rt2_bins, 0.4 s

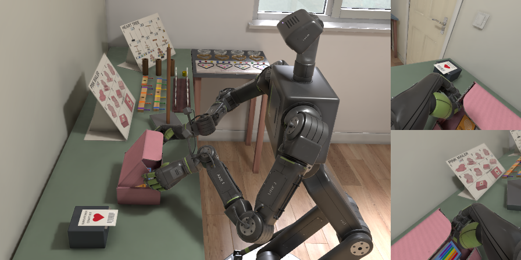R 524 -114 902, 71 48 -52, 56 -83 0, 2, tips 16 42 123, 22 62 126, 4 57 125, -12 54 121, -27 55 109. L 520 97 903, 74 -43 -51, -50 -86 -1, 1, tips 13 -38 124, 22 -56 126, 4 -54 126, -12 -48 120, -27 -50 109. Base. Camera 379 1283 1755, -1 -87 -49, -100 -1 4

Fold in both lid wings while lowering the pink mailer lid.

0 126 128 124 128 128 128 255 129 133 125 128 124 125 128 127 128 128 126 127 128 128 128 127 128 124 128 128 129 255 129 123 125 127 133 125 129 130 127 128 129 127 128 128 128 128 128 128
